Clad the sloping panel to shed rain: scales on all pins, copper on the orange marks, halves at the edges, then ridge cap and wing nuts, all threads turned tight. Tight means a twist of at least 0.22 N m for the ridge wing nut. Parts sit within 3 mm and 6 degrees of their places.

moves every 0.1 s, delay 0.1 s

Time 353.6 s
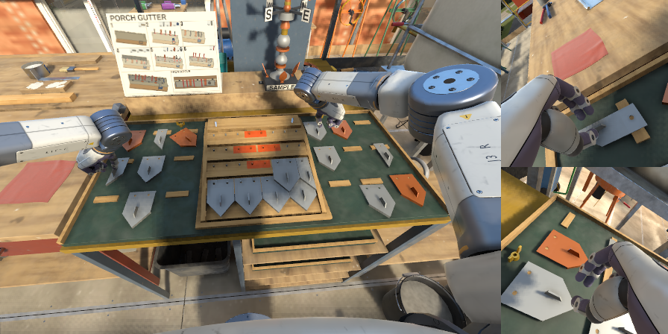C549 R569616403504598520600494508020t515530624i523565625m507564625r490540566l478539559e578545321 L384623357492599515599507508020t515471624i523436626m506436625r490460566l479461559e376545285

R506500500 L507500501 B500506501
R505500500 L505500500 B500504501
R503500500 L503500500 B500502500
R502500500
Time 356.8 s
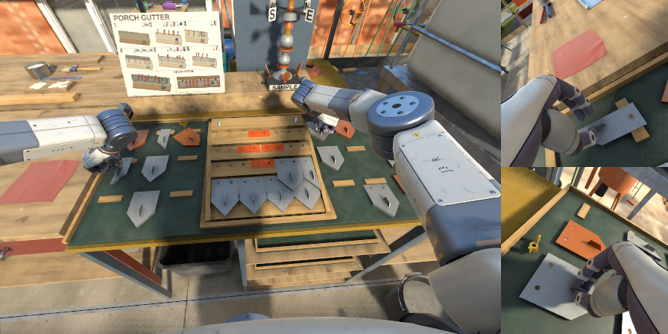C549 R569628410504598519600494507002t515538624i524555626m507555625r490540566l478539559e566557323 L387623357492599515599507508020t515471624i523436626m506436625r490460566l479461559e377545286

Rt501504498i499497498m499499499
Rt501511495i498494497m499497497r500500497l501500498
Rt502517493i498491497m499494496
Rr500500497l501500497
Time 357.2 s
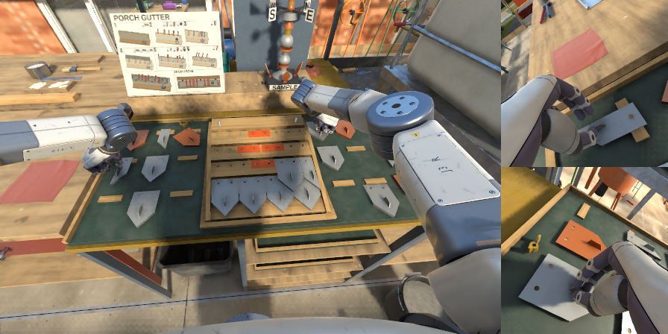C549 R569628410504598519600494507000t515538624i524553625m506553625r490540565l479539559e566557323 L387623357492599515599507508020t515471624i523436626m506436625r490460566l479461559e377545286

Rr500500497
R500498500r500500497l500500498
R500489500r500500497l500500498
R499477499r500500497l500501498
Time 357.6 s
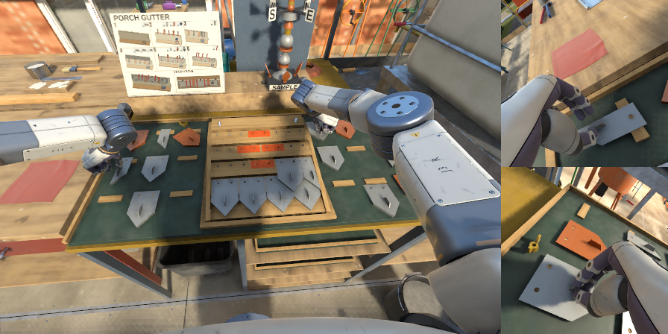C549 R569628410504598519600494507000t515539624i524552626m506553625r490540562l479539556e566557323 L387623357492599515599507508020t515471624i523436626m506436625r490460566l479461559e377545286

R493463494
R485454487501500500500r500501497l500501498
R479449480
R474452476501500500500
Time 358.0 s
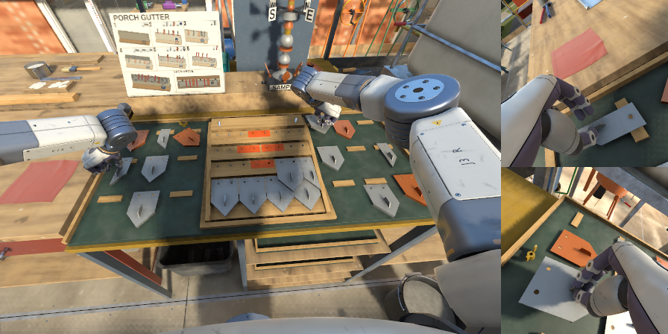C549 R565613407504598520600494507000t515539624i524552626m506553625r490541558l479541553e573544322 L387623357492599515599507508020t515471624i523436626m506436625r490460566l479461559e377545286

R469460473502500500500r499501499l500501498
R465469469502500500500
R460482465502500500500
R457493462502500500500r500502499
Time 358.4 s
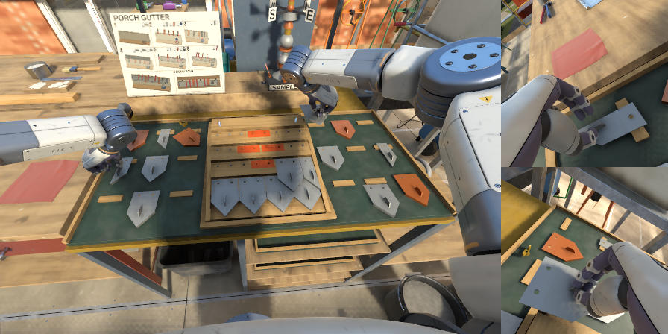C549 R555599398504597523600494507000t515539624i524552626m506553625r490542557l478542551e575535320 L387623357492599515599507508020t515471624i523436626m506436625r490460566l479461559e377545286

R455501460502500500500
R455504460503500500500
R455505461503500500500
R454507461502500500500e476496504
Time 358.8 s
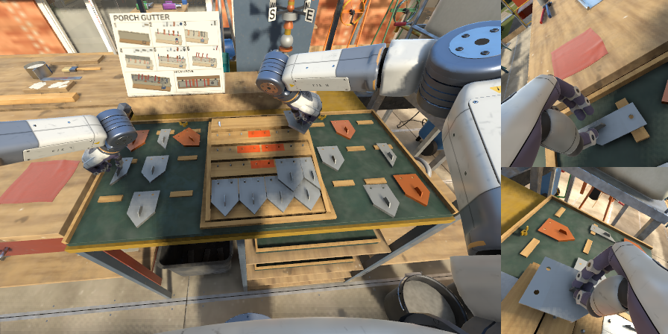C549 R537597382505596527600493507000t515539624i524552626m506553625r490543556l478542551e573531320 L387623357492599515599507508020t515471624i523436626m506436625r490460566l479461559e377545286

R454509461502500500500e468491503
R456510461502500500500e465491502
R457511461502500500500
R457510461502500500500
